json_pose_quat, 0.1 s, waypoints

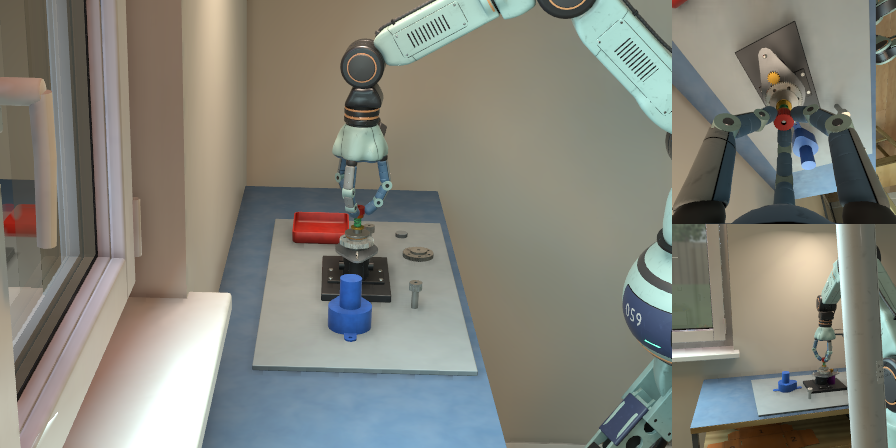R 499 -228 153, 0 0 -100, -30 96 0, 19, tips 0 -17 147, 15 9 147, -15 9 146. Base. Camera 1174 1484 781, -33 -88 -34, -94 34 3
{"arm": {"position": [0.499, -0.228, 0.153], "rotation": [0.000, 0.149, -0.989, 0.002], "gripper": 0.019, "thumb": [0.000, -0.017, 0.147], "index": [0.015, 0.009, 0.147], "middle": [-0.015, 0.009, 0.146]}, "base": [0.000, 0.000, 0.000]}

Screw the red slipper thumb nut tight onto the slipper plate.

{"arm": {"position": [0.500, -0.228, 0.153], "rotation": [0.001, -0.093, -0.996, 0.001], "gripper": 0.003, "thumb": [0.000, -0.003, 0.140], "index": [-0.001, -0.001, 0.137], "middle": [0.000, -0.001, 0.138]}}
